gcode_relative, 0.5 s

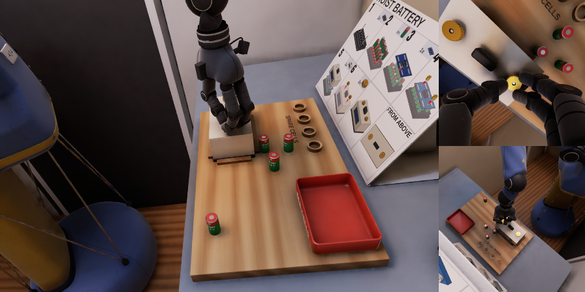R 532 -536 123, 0 0 -100, 17 -99 0, 11, tips 0 -17 176, 15 20 178, -15 12 174. Base. Camera 287 -1037 515, 30 71 -64, 86 -50 -15

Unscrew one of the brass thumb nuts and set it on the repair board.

G91 G1 X-0.3 Y-0.5 Z-0.4 A-0.3 B0.1 C15.9 S20.1
M100 (thumb) 0.0 -6.8 0.2
M100 (index) 0.0 9.5 1.2
M100 (middle) 0.0 1.5 -1.7
